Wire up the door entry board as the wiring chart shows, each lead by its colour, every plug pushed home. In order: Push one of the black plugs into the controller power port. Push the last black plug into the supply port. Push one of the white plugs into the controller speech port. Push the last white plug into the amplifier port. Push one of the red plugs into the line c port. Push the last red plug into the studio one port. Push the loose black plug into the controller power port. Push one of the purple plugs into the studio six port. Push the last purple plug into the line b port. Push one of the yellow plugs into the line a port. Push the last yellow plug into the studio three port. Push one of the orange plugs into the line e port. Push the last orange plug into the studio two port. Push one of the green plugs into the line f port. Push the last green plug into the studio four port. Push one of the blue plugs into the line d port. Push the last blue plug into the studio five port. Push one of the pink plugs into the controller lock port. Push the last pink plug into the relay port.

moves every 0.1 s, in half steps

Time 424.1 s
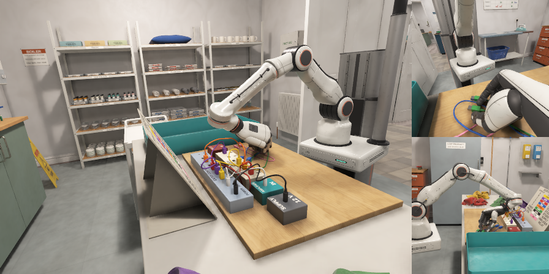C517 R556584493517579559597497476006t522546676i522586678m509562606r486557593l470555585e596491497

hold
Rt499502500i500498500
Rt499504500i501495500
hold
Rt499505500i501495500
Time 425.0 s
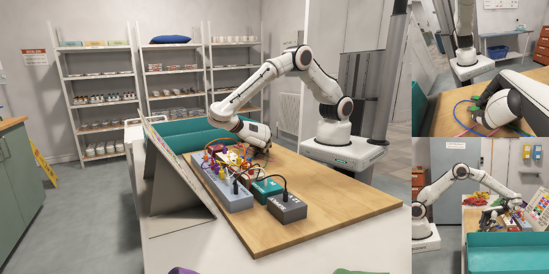C517 R556584493517579559597497476001t523549677i523581678m509562606r486557593l470555584e596491497

R504500501t500519493i503480493l501501496
R504492501i503482494m500500495r500500496l501501496
R502482501t500520493i503482493m500500495r500500496l501501496
R499472502t500513496i502487495r500500496l501501497
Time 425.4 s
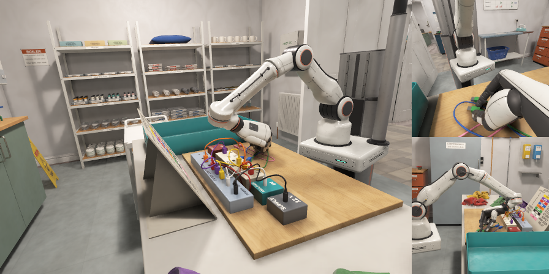C517 R557583493517579559597496476000t522550676i523579678m509562600r486557588l470556580e596490497

R499468502t500508498i502491497m500500496r500501496l500501497
R501472502m500500496r499501496l500501497
R502480501t500510497m500500496r499501496l500501497
R502490501t500509497i501492497m500500496r499501496l500501497
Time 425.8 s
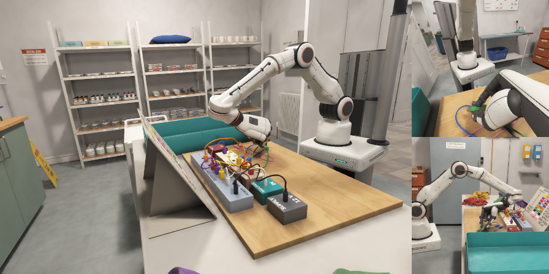C517 R556577493517579558597496476000t522549677i523580678m509562594r486558583l469558575e598488498

Rm500501496l500501497
Rt500509498r500502498
Rm500502498r500502499
R502496501
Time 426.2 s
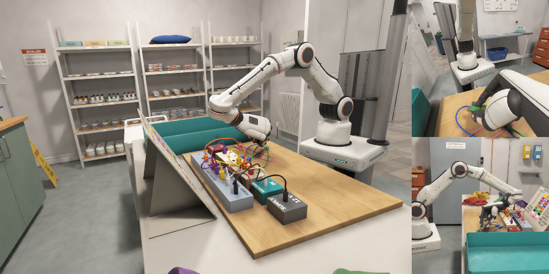C517 R556576493518579559597496476001t522549677i523580678m509564590r486560580l469559572e598488498

R498486499498502501500
R495474496493504504500
R487464494486510510500t500510497i501490497
R480460490479514514500t501509497i501491497
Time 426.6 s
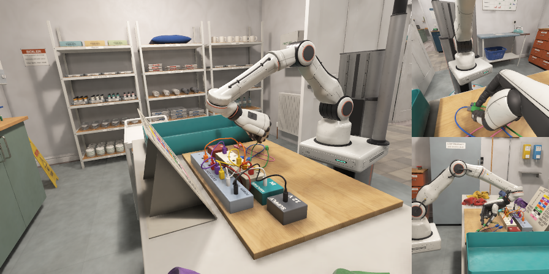C517 R555572492516583554596499473001t522549677i523580678m509564589r486560580l469559572e600486500

R471458485471518518500t501510497i501490497
R464460481464522522500t501509498i502491498
R457460476460524528500i502490497
R451462475460526529500t501511497i502488496
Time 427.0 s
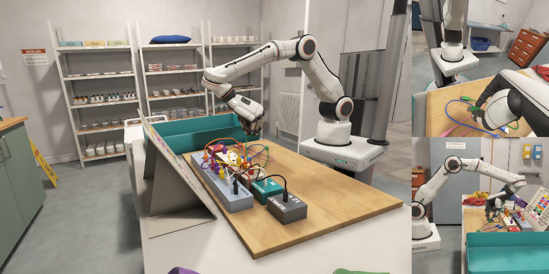C517 R546564486508595529590505457001t522549677i523580679m509564589r486560580l469559572e604480508

R448466471457526531500t501514496i502486495
R448470471457524531500t501516495i502485494
R447474469457524531500t501518494i502483493
R446478465457526531500t502519494i503482493
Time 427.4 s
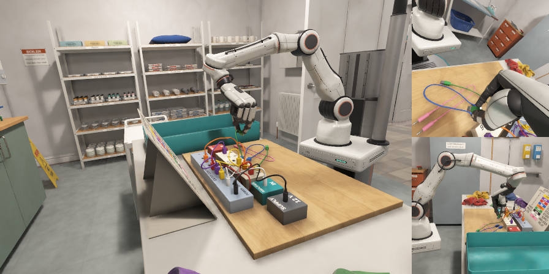C517 R533558477490599499578507438001t522550677i523579678m509564589r486560580l469559572e610474515

R444482464457526531500
R442486463457526531500
R441490461459526531500
R440494458461526532500
